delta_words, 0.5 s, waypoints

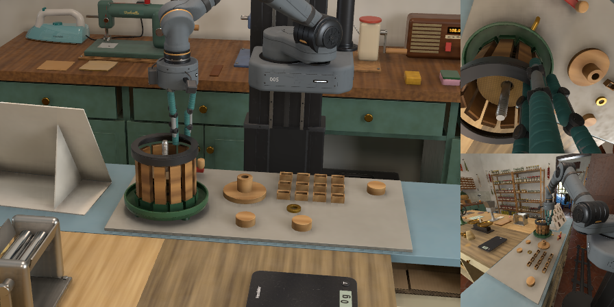R -123 725 1787, 0 100 0, 38 0 92, 24. Camera 894, 0 40 92, 100 -1 0

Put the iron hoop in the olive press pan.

R right 1 down 10 near 1 tipnear 1 close 10
